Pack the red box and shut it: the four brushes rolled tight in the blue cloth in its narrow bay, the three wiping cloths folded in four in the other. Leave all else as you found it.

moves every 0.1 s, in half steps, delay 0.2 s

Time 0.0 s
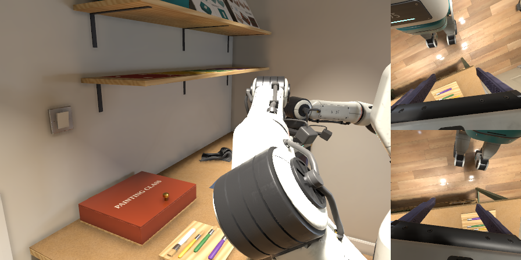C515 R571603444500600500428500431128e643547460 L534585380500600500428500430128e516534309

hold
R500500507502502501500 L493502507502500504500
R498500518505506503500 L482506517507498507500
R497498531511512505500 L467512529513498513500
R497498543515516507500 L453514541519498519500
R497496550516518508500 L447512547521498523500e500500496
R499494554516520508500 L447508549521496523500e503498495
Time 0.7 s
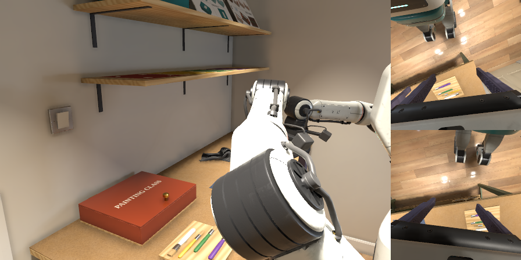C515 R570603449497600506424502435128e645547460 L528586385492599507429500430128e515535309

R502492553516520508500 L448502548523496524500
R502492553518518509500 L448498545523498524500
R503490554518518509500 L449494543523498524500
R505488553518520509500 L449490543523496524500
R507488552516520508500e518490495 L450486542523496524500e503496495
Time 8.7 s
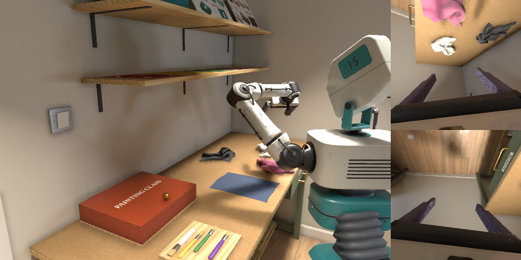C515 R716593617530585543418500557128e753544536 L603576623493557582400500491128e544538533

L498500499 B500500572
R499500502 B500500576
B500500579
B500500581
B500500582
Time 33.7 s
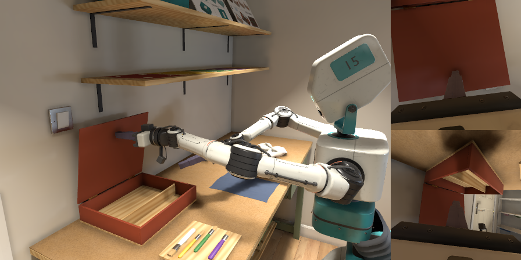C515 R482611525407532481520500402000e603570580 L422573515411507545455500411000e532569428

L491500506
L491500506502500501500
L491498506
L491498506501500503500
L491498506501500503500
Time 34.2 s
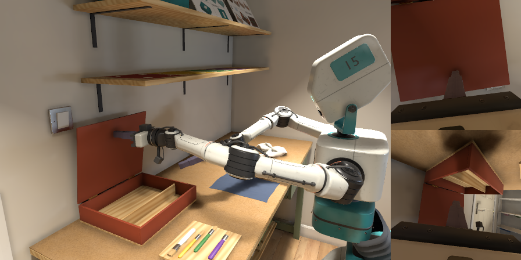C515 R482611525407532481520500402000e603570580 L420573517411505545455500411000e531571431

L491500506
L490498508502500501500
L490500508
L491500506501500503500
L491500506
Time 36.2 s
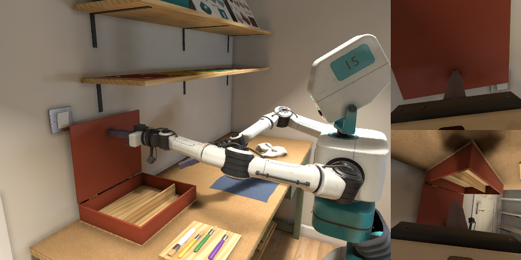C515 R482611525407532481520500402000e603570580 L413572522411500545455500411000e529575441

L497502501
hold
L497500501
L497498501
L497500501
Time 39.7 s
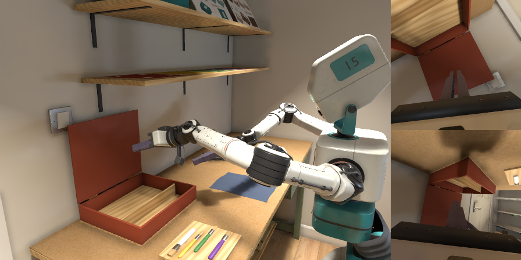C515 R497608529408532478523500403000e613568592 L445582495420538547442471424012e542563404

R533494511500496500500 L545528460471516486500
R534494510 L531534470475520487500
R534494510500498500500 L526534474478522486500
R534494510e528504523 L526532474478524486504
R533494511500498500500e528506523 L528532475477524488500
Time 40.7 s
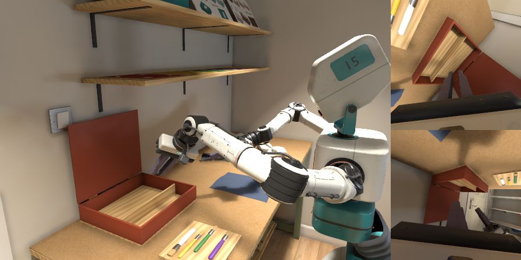C515 R516604536408530473528500404000e629569605 L465599477450574545414460469017e548567392

R529490518501496503500e538508519 L527532472477522488500
R530490517501496503505e539514520 L526532469479522489503
R528490520498494503500e540514518 L528532471479522489500
R528488520498494503505e540510516 L528532471477522488504
R529490518499496502500e540510516 L526530469477524488500
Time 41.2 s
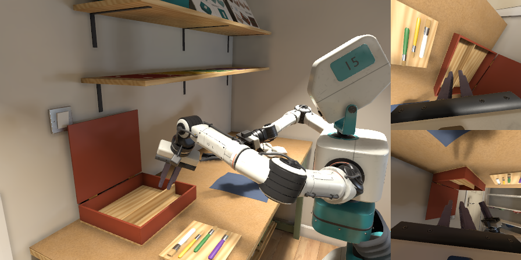C515 R524602541409527469532500405022e640573612 L473608469468587537406466497017e547567393

R529490518499496502505e540500511 L526530469477524488505
R528490520498494503500 L526530469477522488500
R529490518498494503505 L526530469479522489500
R529490521499496502500 L526530469479522489500
R529490518499496502506 L526530467477522488500
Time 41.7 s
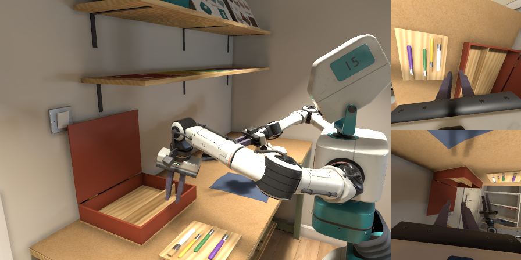C515 R532599546410524464537500407037e651575615 L480616460484596522405479524022e545566395

R529490518500494504500 L525530468477524488503e493492515
R528490520 L524528470479522489500e494492513
R524492515499496502500 L521520475482518491500
R515494510 L515516481487512494500
R507498507 L508510491493506496500
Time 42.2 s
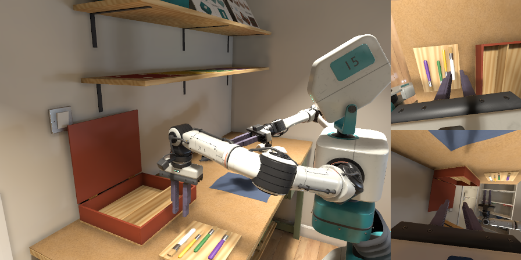C515 R540596552411521460541500409043e663573617 L487624452498600504411496546025e544565398

R502500501500500500503
hold
R500500500
hold
hold
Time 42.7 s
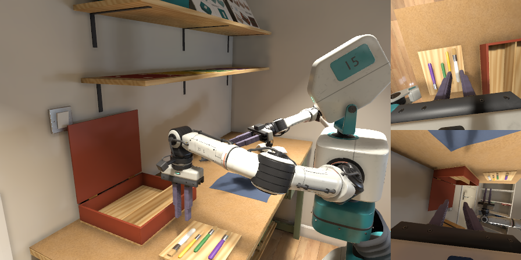C515 R541596553411521459541500409046e666572617 L489626450500600500413500550025e543566399

hold
hold
hold
R499502497
hold
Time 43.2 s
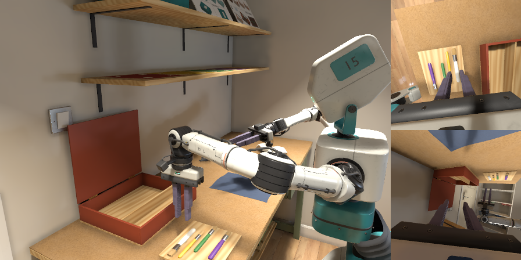C515 R541595553411521459541500409046e667572617 L488626450500600500413500550025e543566399

hold
hold
hold
R501500498498500499500
R502498497492500497500
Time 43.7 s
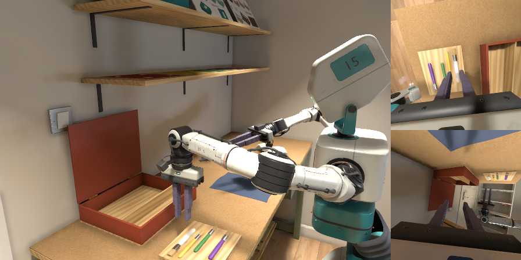C515 R541596552411521459541500409046e666573617 L488626450500600500413500550025e543566399

R504498493485500493500
R505498492480500490500
R506496487474500488500
R507494485468500487500
R509492482463500484500
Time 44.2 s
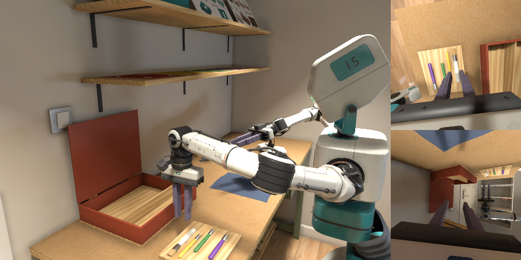C515 R542595551412521457541486410046e667572616 L488626450500600500413500550025e543566399

R510490480458500480500
R511486479455500478500
R511482479448502477500
R509476478443502474500
R511474479438502470500
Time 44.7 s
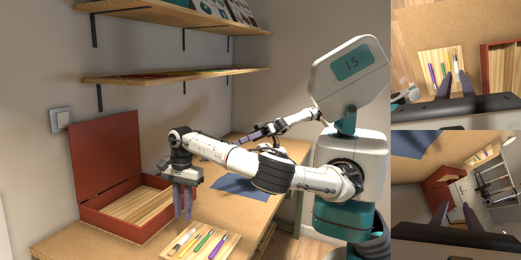C515 R545592546415518450534446423046e667572616 L488626450500600500413500550025e543566399

R510468480434502470500
R508466484429502469500e500500500
R506460487426502467500e501494498
R504456490423502465500e501496498
R503456495419502463500e501498498
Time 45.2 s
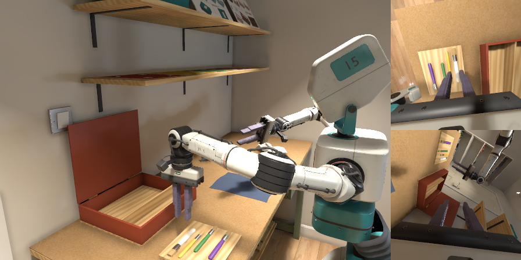C515 R547584541418507444511405471046e667572616 L488626450500600500413500550025e543565399

R498454503416502464500e502500501
R495454511415504463500
R493456519413504461500
R491460525410504462500
R486464534409506461500
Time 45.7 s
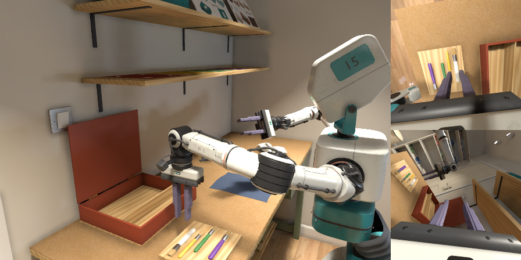C515 R547571541416492446477415548046e668571616 L488626450500600500413500550025e543565399

R484472540407506460500
R484480544406506462500
R483490549406508462500
R482498550408510463500
R484508551409510464500
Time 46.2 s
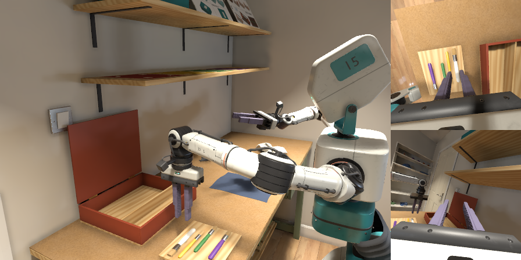C515 R543564552409483462463495593046e669571616 L488626450500600500413500550025e543566399

R487520551409512464500
R488530549409514464500
R491538544414514464500e502490497
R496546540415516465500
R501552536420518466500
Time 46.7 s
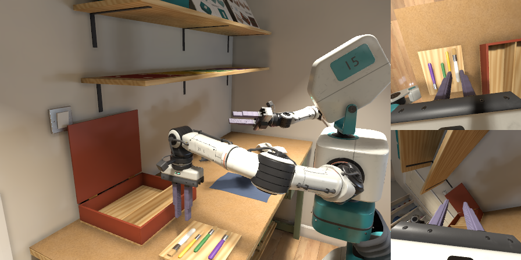C515 R540568565402493484485577562046e669571616 L488626450500600500413500550025e543566399

R505558529424518466500
R509560523426520467500
R514562516430520468500
R518562509435520468500e501494498
R521560504438520470500e502490497
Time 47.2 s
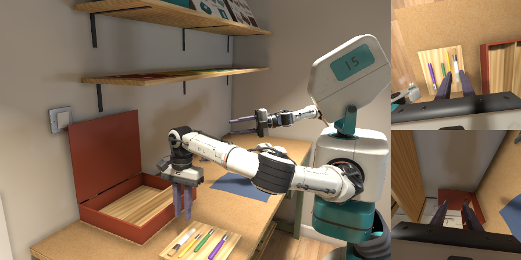C515 R541583573402518498518598492046e670570616 L488626450500600500413500550025e543566399

R523556498444520472500
R525554494451520473500
R527548491455518474500
R526544488458516476500
R526538488465514478500
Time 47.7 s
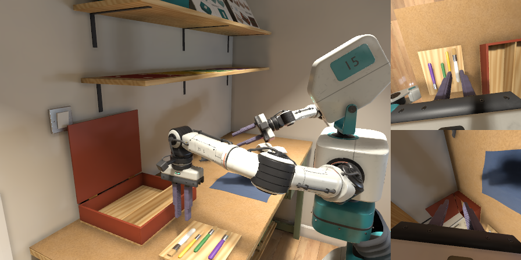C515 R547599573409542500534572439046e671569616 L488626450500600500413500550025e543566399

R524534489468514480500
R521528490473512483500
R519524488478510486500e502490497
R515518491484508488500e501492498
R511512493489506491500e498498499
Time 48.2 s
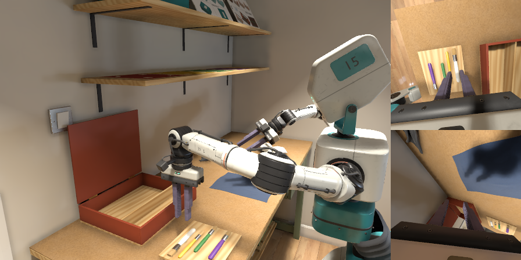C515 R554608570418557495535542416046e671570616 L488626450500600500413500550025e543566399

R508508495492504495500
hold
hold
hold
R504504509503496492505 L498506499
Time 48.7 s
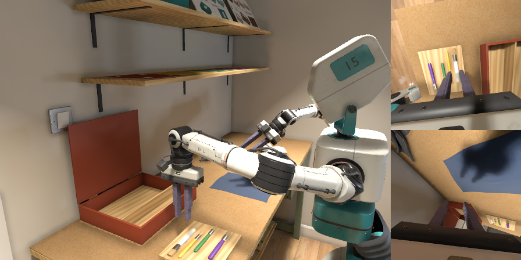C515 R556611569421561494533533412046e671569615 L489626450500600500413500550025e543566399

R510506518506492487515 L498512499
R515506529508488479500 L499520497
R520508536510486473522 L499524497
R520508539511484471500 L498526499
R522508540511484471511 L498526499
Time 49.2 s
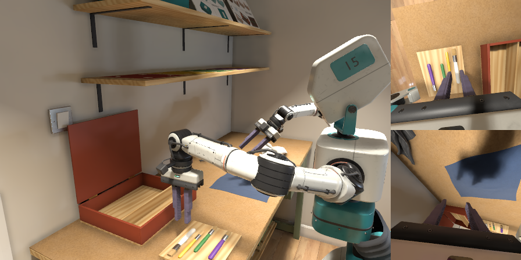C515 R559612574430571491543533416070e672568615 L488629450500600500413500550025e543567399

R522508540511484471500e486482496 L498526499
R523508538511484471510 L498526499499502502497e497518493
R522508540511484471500 L498526499
R524508541511484471510 L498526499500500500500
R524508541511484471500 L498524499
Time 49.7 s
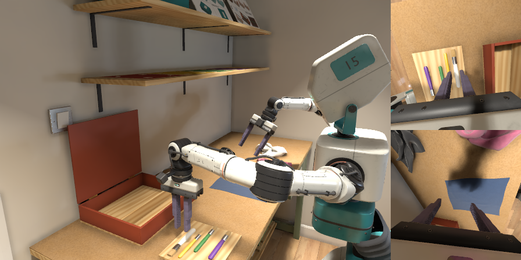C515 R565614584453588490563526427092e668565614 L488636450500600499414500551025e542570398

R524506541511486471511 L498526499
R523506543511486471500 L498526499
R524506544511484471510 L500526500
R524506544513484473500 L500526500
R524504541513486473505e465482485 L500524500
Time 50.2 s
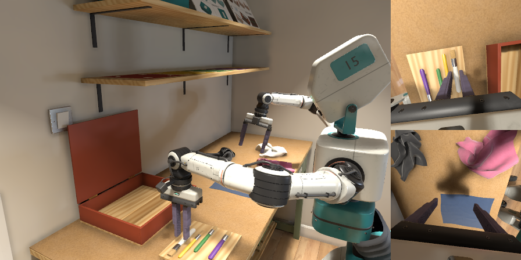C515 R571616596479598493579513440122e660562613 L487643449500600500414500550022e542573397

R519502533509488478500 L500520500
R513500525505492484500 L500514500
R508502514504496490500 L500506500
R502502504 L500502500
hold
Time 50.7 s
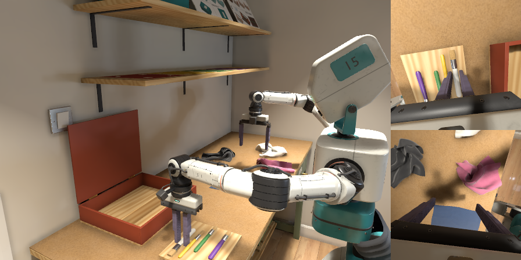C515 R577616605500600499587500450128e651559610 L487648449500600499414500550022e541575397

hold
L500500500500500500496
hold
hold
L500500500500500500496
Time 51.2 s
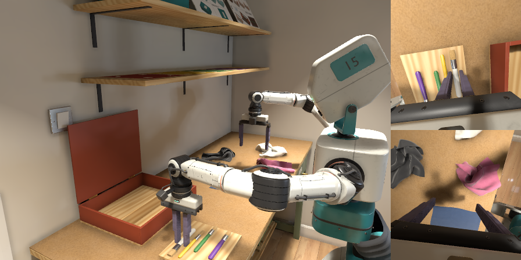C515 R577617605501600500587499450128e650559610 L487648449500600500414500550018e541575397

hold
hold
hold
hold
L502482504
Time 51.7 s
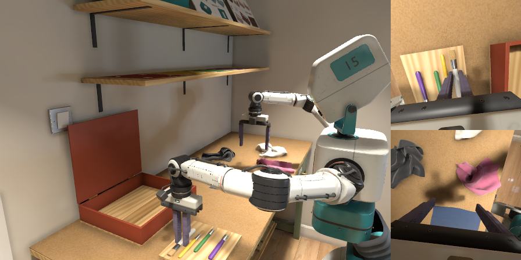C515 R577617605501600500587499450128e651559610 L487649449500600500414500550018e541575397

L507462511
L515450529
L523448546501500498500
L530456561
L537470573e490472534
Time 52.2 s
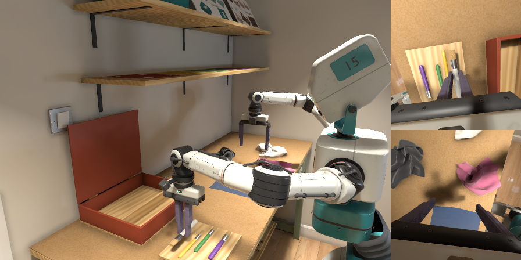C515 R577617605501600500587499450128e651559610 L490640454500600500414500550018e541573398

L539486577
L541496578
L541502578
L542504579e486482548
L541502581e488480552
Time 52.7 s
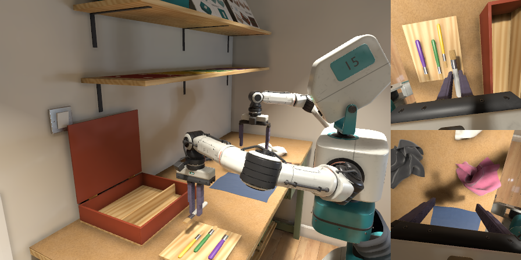C515 R577617605501600500587499450128e651559610 L500635474500600500414500550018e538567407

L540500580e489484555
L540502580e490488557
L541502578e493486560
L542502579
L541502578
